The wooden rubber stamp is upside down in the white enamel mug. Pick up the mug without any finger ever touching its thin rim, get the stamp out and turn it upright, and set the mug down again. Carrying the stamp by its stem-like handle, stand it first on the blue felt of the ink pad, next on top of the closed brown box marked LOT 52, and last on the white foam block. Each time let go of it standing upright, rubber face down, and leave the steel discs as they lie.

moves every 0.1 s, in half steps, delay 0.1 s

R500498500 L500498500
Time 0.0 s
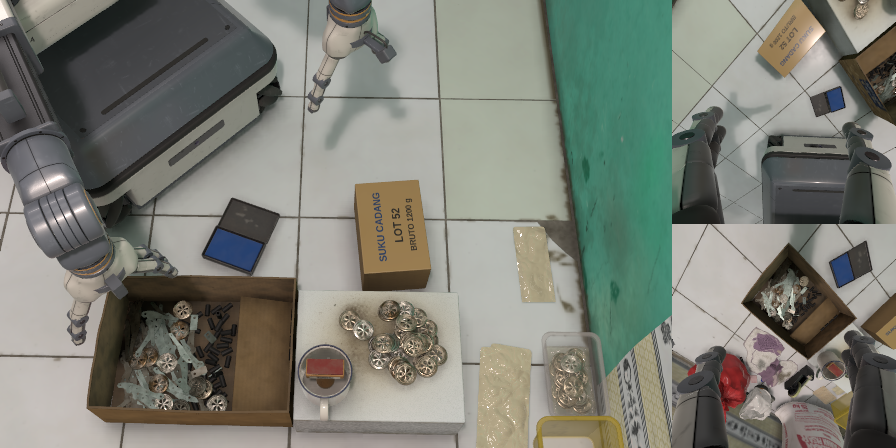C563 R424741345500600501573500568126t500425646i512574647m488574647e413681367 L503742437499600500427500432126t500575645i512426647m488426647e486682456

R500502500 L500502500
R499514501e500516500 L499514501e500516500
R499530501e499532501 L499530501e499532501
R500544500e500546500 L500544500e500546500
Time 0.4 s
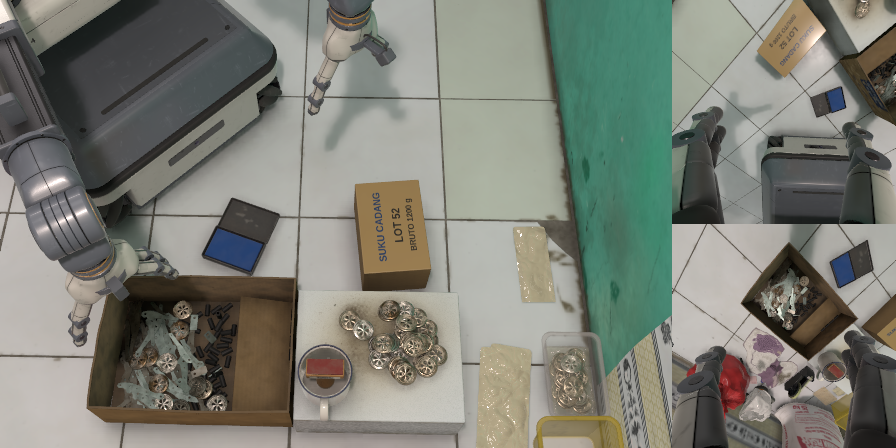C563 R424744345500600501573500568126t500425646i512574647m488574647e413682367 L503745437499600500427500432126t500575645i512426647m488426647e486683456

R500548500e500550500 L500550500e500550500
R500542500e500544500 L500544500e500546500
R499542501e500544500 L499540501e499544501
R499542501e500546500 L499542501e499544501
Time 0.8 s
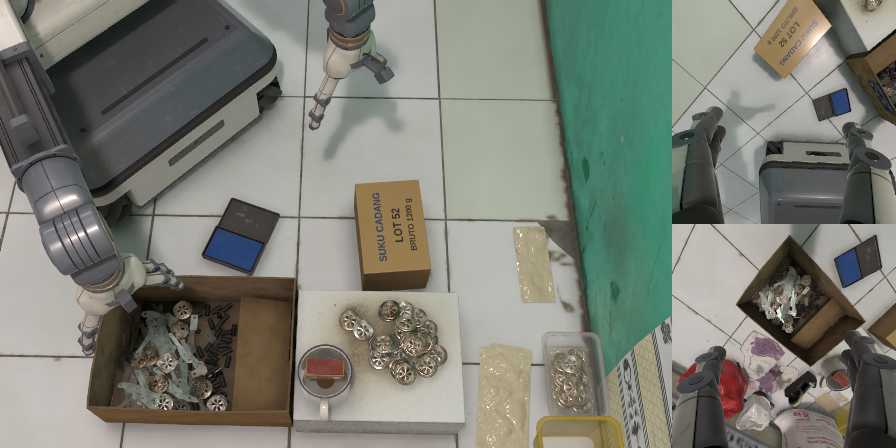C563 R424754344500600501573500568126t500425646i512574647m488574647e413692367 L503755437499600500427500432126t500575645i512426647m488426647e486693455

R500542500e500544500 L500542500e500544500
R500538500e500540500 L500538500e500540500
R501528501e500532500 L500528500e500532500
R501512501e500518500 L500514500e500520500
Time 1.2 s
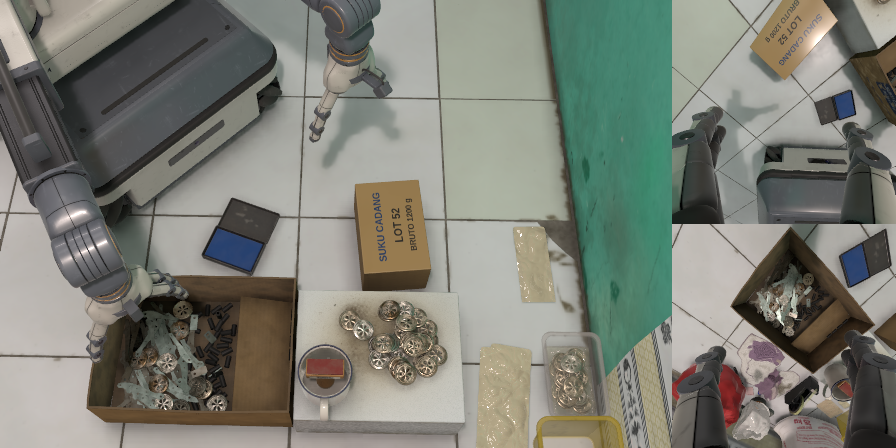C563 R424763344500600501573500568126t500425646i512574647m488574647e412702367 L503764437499600500427500432126t500575645i512426647m488426647e486702456

hold
hold
R499498501
hold
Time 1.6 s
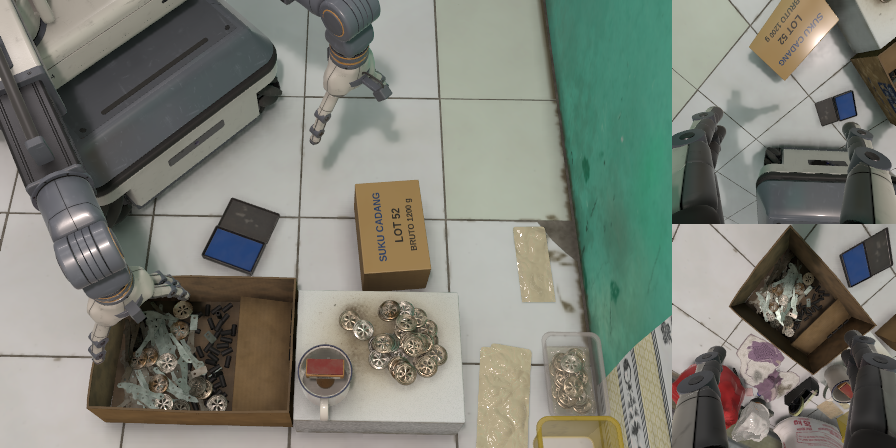C563 R424764345500600501573500568126t500425646i512574647m488574647e413704367 L503765437499600500427500432126t500575645i512426647m488426647e486705455

Lt500497500i500503500m500503500
L497502492t500495500i500505500m500505500
L497508477499500499500t500495500i500505500m500505500
L494514458492504497500t500496500i500505500m500505500
